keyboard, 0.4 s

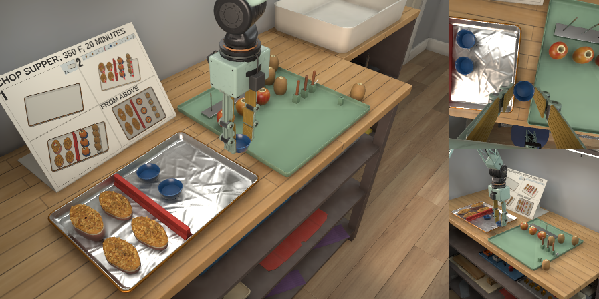R 31 645 805, 1 100 2, 68 -2 73, 58. Camera 728, -1 65 76, 100 1 0

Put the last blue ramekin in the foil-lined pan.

> a50 r6 s82 q1 x5
